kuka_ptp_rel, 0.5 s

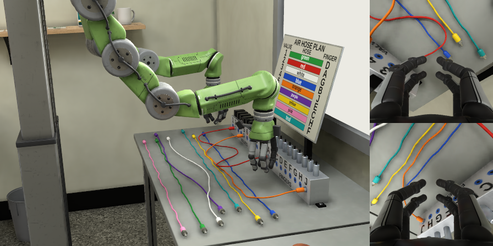R joints 3 19 8 74 136 125 88, 553 -220 878, 0 0 -100, 71 71 0, 19, tips 19 -18 147, 18 18 147, -18 18 147, -18 -18 147. L joints 16 12 38 42 144 112 81, 556 336 877, 0 0 -100, -69 73 0, 19, tips 18 18 147, 18 -18 147, -18 -18 147, -18 18 147. Torso joints 815. Base. Camera 26 -1530 1429, 20 94 -28, 97 -22 -4

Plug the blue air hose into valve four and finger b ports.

R: PTP_REL {A1 13.63, A2 -0.99, A3 -0.39, A4 1.27, A5 -0.04, A6 -0.02, A7 13.19}
R: GRIP(19.4)
L: PTP_REL {A1 3.33, A2 -4.54, A3 0.03, A4 6.40, A5 -1.23, A6 2.49, A7 21.85}
L: GRIP(19.3)
